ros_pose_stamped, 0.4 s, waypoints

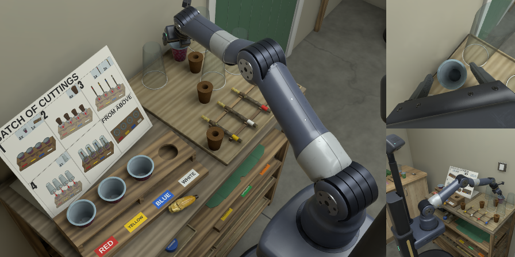R 821 -191 95, 49 -30 -82, -51 -86 1, 92. Base. Camera -55 625 1139, 43 -44 -79, -71 -71 1
pose: {position: {x: 0.8210, y: -0.1913, z: 0.0953}, orientation: {x: 0.920, y: -0.249, z: 0.291, w: 0.082}}
gripper: {position: 0.0923}
base: {forward: 0.0000, left: 0.0000, turn_left: 0.000}

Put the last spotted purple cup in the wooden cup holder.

pose: {position: {x: 0.8263, y: -0.1949, z: 0.0719}, orientation: {x: 0.920, y: -0.249, z: 0.292, w: 0.082}}
base: {forward: 0.0002, left: -0.0001, turn_left: 0.000}
